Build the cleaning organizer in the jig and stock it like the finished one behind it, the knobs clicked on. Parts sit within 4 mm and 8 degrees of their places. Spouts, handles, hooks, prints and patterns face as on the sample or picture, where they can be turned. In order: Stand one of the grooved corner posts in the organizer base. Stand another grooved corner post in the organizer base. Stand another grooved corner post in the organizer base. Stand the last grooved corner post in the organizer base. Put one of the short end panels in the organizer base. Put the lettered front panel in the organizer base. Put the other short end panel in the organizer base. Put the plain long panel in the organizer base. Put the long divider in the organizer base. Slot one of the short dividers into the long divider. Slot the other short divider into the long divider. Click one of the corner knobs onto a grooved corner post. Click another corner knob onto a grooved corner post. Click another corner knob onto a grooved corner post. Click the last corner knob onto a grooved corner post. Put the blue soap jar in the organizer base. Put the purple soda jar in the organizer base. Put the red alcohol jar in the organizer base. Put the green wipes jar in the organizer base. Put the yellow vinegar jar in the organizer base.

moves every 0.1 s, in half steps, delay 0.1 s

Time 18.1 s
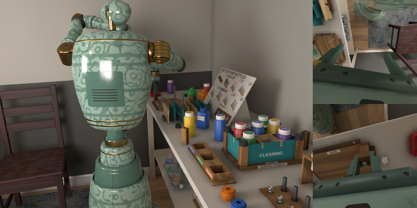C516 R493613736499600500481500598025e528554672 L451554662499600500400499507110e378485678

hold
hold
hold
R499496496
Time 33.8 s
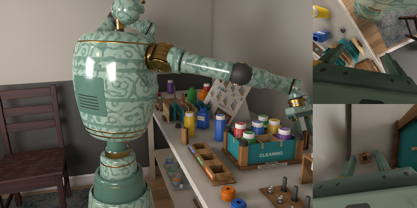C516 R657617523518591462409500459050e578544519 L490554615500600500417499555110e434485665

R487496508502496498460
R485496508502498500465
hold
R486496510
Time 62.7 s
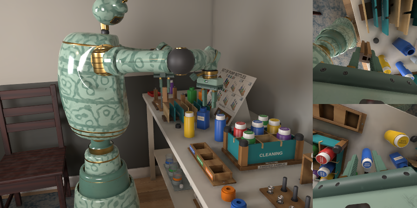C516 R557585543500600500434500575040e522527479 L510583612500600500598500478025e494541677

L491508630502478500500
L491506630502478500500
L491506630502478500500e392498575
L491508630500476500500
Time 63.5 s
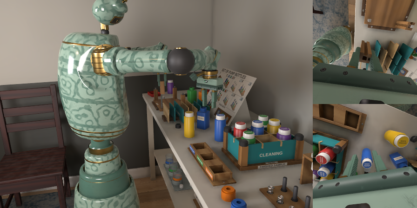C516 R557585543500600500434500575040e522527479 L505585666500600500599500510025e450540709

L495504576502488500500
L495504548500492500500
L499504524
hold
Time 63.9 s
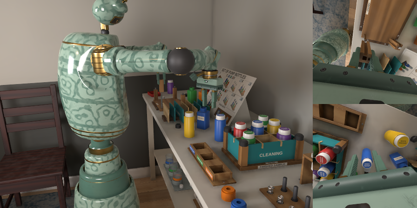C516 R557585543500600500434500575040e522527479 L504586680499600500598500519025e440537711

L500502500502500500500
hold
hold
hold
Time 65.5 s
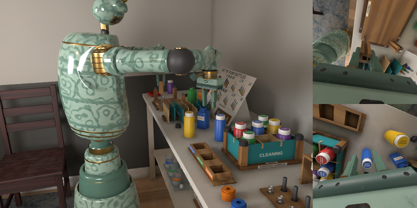C516 R557585543500600500434500575040e522527479 L503589681499600501598501519025e439537711

L500520502
L500518500
hold
L498504500500498500500
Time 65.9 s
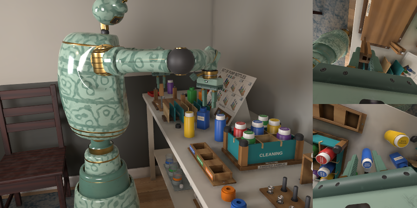C516 R557585543500600500434500575040e522527479 L503593681499600501598501519025e438538711

hold
hold
L500522500
L500544500
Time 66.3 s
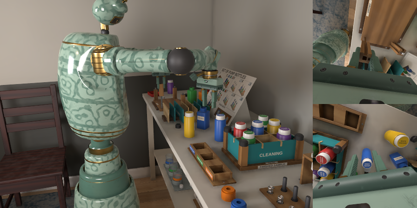C516 R557585543500600500434500575040e522527479 L503593681499600501598501520025e438538711

L498564500
L500574500
L500570500
L500556500
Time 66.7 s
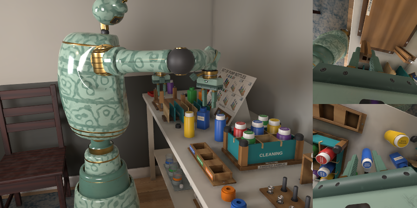C516 R557585543500600500434500575040e522527479 L503605681499600501598501520025e439542711

L498540500
L498526500
L498514500
hold
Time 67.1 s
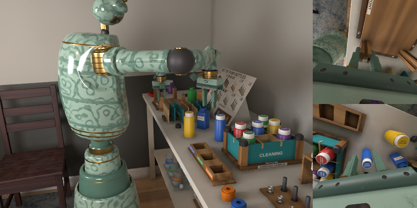C516 R557585543500600500434500575040e522527479 L503614681499600501598501520025e439545710

hold
L500504500500500500515
hold
L500502500
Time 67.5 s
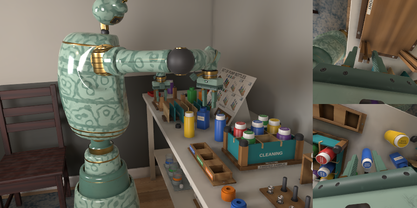C516 R557585543500600500434500575040e522527479 L503614681499600501598501519040e439546710

hold
L500488500
L498468500
L501440494
L504410484
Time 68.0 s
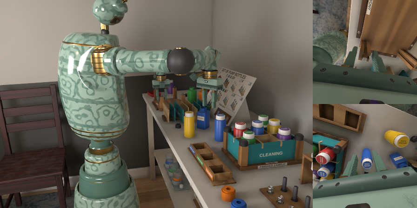C516 R557585543500600500434500575040e522527479 L503611681499600501598501520040e439544710

L515418456
L526460417
L536502388
L540526378
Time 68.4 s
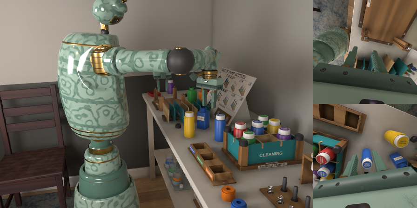C516 R557585543500600500434500575040e522527479 L507596672500600501598500520040e446543709

L537536384500502500484
L533534396
L527528415
L519520440
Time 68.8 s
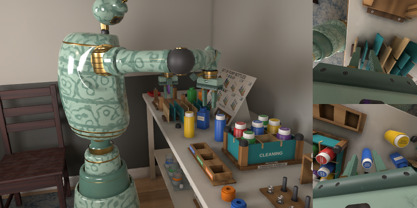C516 R557585543500600500434500575040e522527479 L515602648499600501598501519024e466551700

L511514467
L504508486
hold
hold
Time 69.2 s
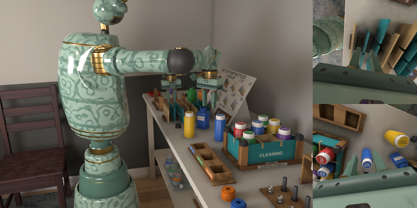C516 R557585543500600500434500575040e522527479 L518605640499600501598500519024e473554694

L500526500500498500500
L500550498
L500558498
L500548500
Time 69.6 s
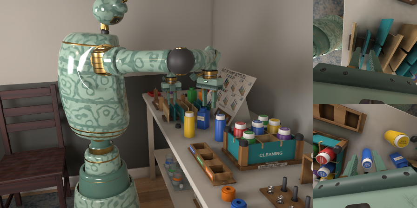C516 R557585542500600500434500575040e522527479 L518610639499600501598501520024e472557693

L498528500
L498512500
hold
hold
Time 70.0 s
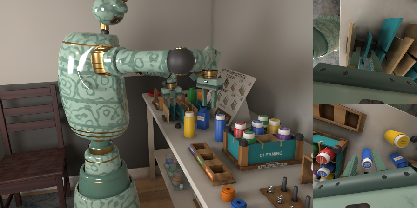C516 R557585543500600500434500575040e522527479 L518617639499600501598500520024e471561692

L500500500500500500476
hold
hold
hold
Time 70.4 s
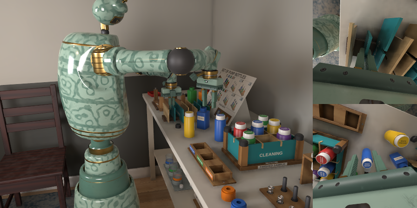C516 R557585543500600500434500575040e522527479 L518617639499600501598500520005e471560692

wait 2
L498482500
L498456502
L500424502
L499400504500496500500
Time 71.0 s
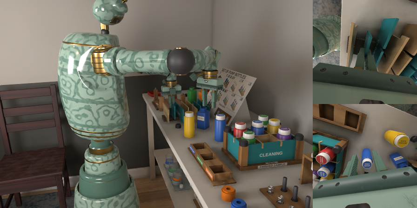C516 R557585543500600500434500575040e522527479 L518612639500600501598500520005e472558693

L499400524500476500500
L497414550500450500500
L498446572500426502500
L500474587500412502500
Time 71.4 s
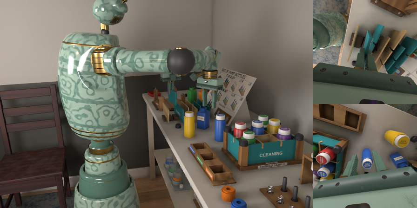C516 R557585542500600500434500575040e522527479 L518592644500600501593499537005e471544698

L498490595500408500500
L499492593500408500500
L498492595500406500500
L499492591502408500500
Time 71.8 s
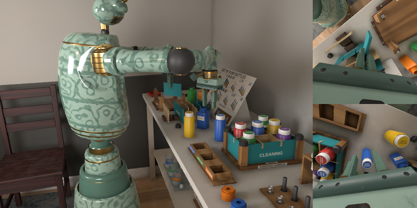C516 R557585543500600500434500575040e522527479 L518588661499600501558500582005e460537706

L498494583502418500500
L498500568500432500500
L497512546500454500500
L499522524502474500500
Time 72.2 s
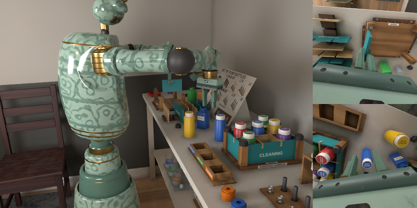C516 R557585543500600500434500575040e522527479 L517586681499600500492500600005e452534709

L501518508
hold
hold
L498502500
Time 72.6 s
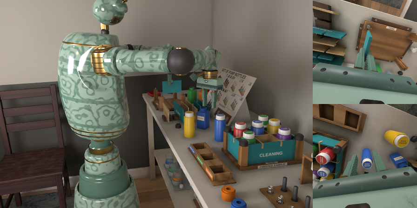C516 R557585543500600500434500575040e522527479 L517589684498600501481499598005e451535709

L498504500500500498500
L500518498
L500530498500502498500
L500532498
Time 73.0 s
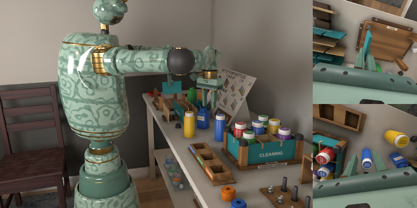C516 R557585543500600500434500575040e522527479 L517591684499600501481499598005e450535709

L498526500
L498516500
hold
hold
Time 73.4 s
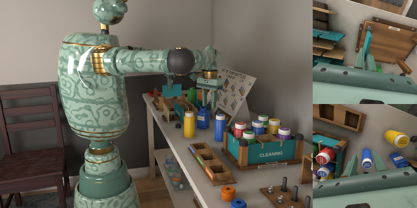C516 R557585543500600500434500575040e522527479 L517596684500600501482499598005e450537709

L500518500498500500500
L500538500498498500500
L500556500
L500564500
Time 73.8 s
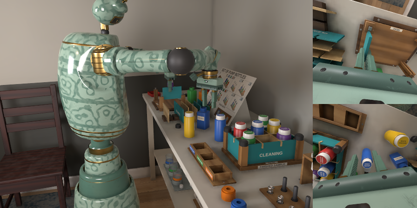C516 R557585543500600500434500575040e522527479 L517601684500600500481500598005e450538709

L500562500
L500550500
L498534500
L498522500
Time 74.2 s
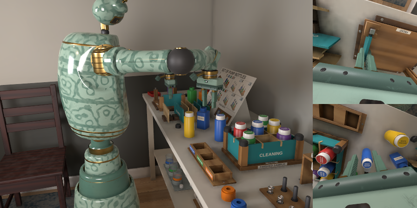C516 R557585543500600500434500575040e522527479 L517612684500600500481500598005e452543708

L500512500
hold
hold
L500504500500500500515
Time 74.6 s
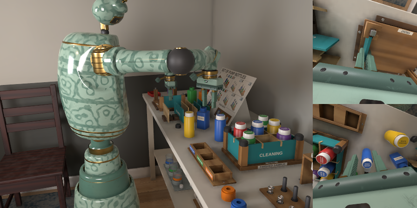C516 R557585542500600500434500575040e522527479 L517614684499600500481499598005e452544708

hold
hold
hold
L498488500
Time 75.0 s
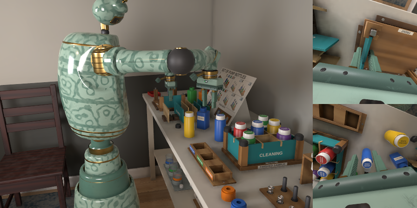C516 R557585543500600500434500575040e522527479 L517614684499600500481499598020e452544707

L498466500
L500434500500502500500
L501402496500506500500
L503410478500530500500
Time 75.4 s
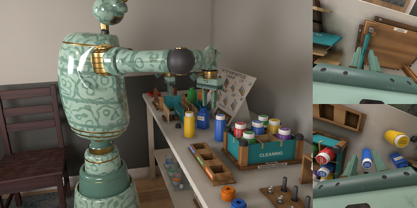C516 R557585543500600500434500575040e522527479 L517604684499600500482499598020e451541708

L509456451500566500500
L514498429500592500500
L517522424500600502500
L517530424500600500504
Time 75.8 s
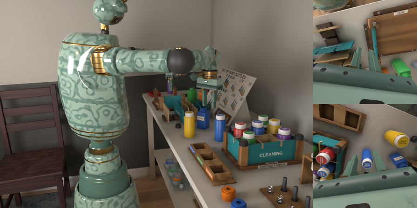C516 R557585543500600500434500575040e522527479 L520596673500600500532500595020e455539707

L515532423500600500500
L515530427500596500500
L516528434500590500500
L512524445500574500500
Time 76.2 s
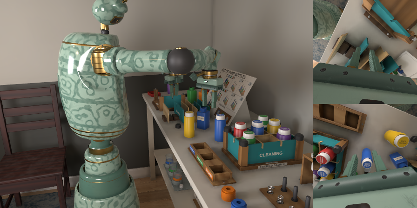C516 R557585543500600500434500575040e522527479 L524602658499600501586501551024e466546701

L508518461500552500500
L503512478500530498500
L501506492
hold
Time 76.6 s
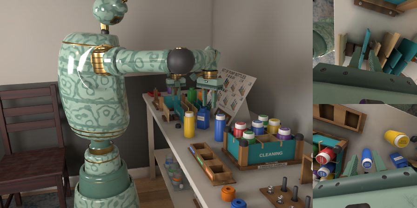C516 R557585543500600500434500575040e522527479 L526605651499600501598500519024e471550697

hold
L500526500
L500550500
L500556500
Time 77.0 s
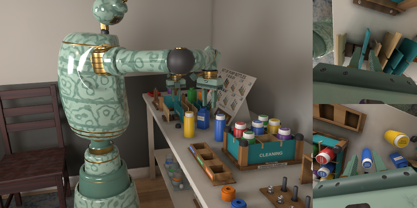C516 R557585542500600500434500575040e522527479 L526609650500600501598500519024e471551696

L500548500
L500528500
hold
L500502500
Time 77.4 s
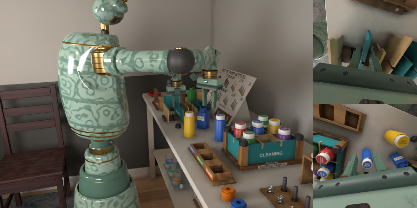C516 R557585543500600500434500575040e522527479 L526616651499600501598500519024e471556695

L498502500500500500476
hold
hold
L500502500
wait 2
L500480500
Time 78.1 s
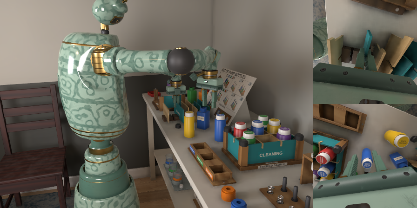C516 R557585543500600500434500575040e522527479 L526616651499600501598500519005e471556695

L500456500
L497424504
L492402515
L480400544
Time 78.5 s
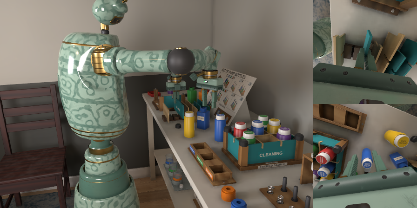C516 R557585543500600500434500575040e522527479 L526607651500600501598500519005e471551696

L467418572
L457446599
L453474612
L450488620
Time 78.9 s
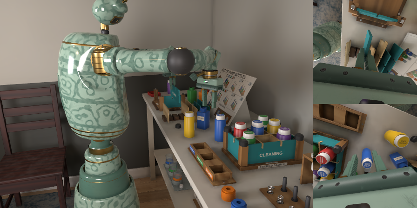C516 R557585543500600500434500575040e522527479 L520590664500600501598500519005e461540705

L450494618
L450494618
L449494618
L450494618
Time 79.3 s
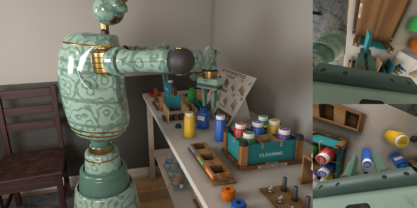C516 R557585543500600500434500575040e522527479 L509588689499600501598501519005e441536711

L451496616
L456496607
L460500591
L473512559
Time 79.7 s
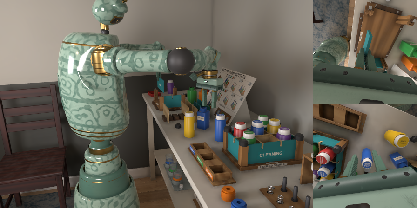C516 R557585543500600500434500575040e522527479 L499586713499600500598501519005e427531712

L487524531
L497520510
hold
hold
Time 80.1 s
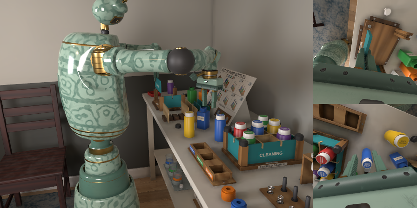C516 R557585543500600500434500575040e522527479 L495589722499600501598501519005e424530712

hold
L500516500
L502530500
L500532500
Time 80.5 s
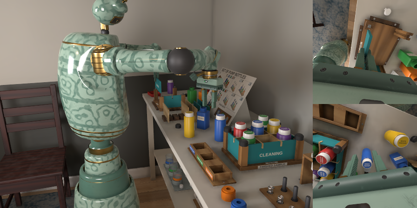C516 R557585543500600500434500575040e522527479 L495590722499600501598501519005e424531712

L500526500
hold
L498506500
hold
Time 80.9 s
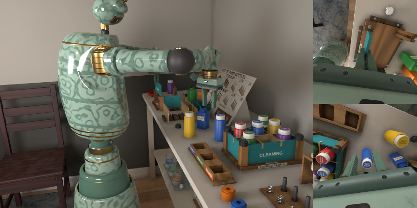C516 R557585543500600500434500575040e522527479 L495595722499600501598501519005e425532712

hold
L500520498498500500500
L500540498
L500558500
L500564500
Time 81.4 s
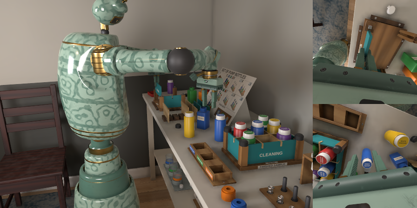C516 R557585543500600500434500575040e522527479 L495599722499600500598501519005e426532712

L500560500
L498548500
L498534498
L500524500
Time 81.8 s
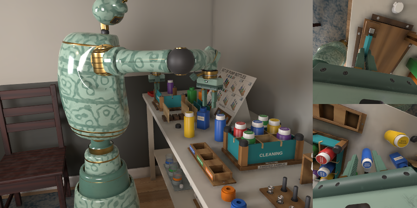C516 R557585543500600500434500575040e522527479 L495611722499600500598501519005e428535712

L500512500
hold
hold
L498504500500500500515
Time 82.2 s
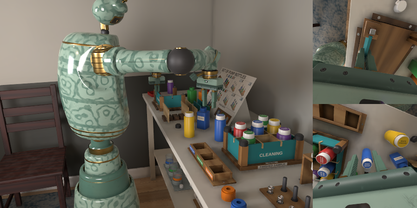C516 R557585542500600500434500575040e522527479 L495614722499600501598501519005e429536712

hold
hold
hold
L500498500
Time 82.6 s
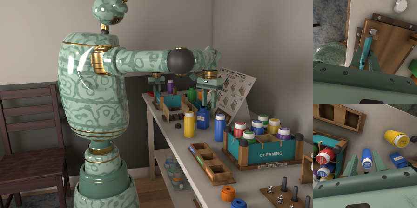C516 R557585543500600500434500575040e522527479 L495614722499600501598501519020e429536712

L500480500
L500458498
L503426494
L513408482
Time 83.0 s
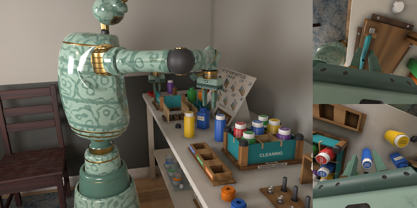C516 R557585543500600500434500575040e522527479 L495610722499600501598501519020e427535712

L535424453
L558456423
L572490405e574524495
L577510400500500500504e582524490
